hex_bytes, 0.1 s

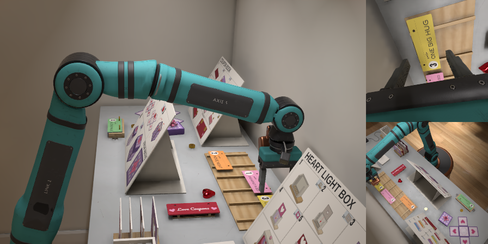R 291 640 1164, 0 100 0, -99 0 -14, 75. Base. Camera 727, 1 36 93, 100 -3 0

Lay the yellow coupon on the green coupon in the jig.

7FF7F489980080080051B800800800
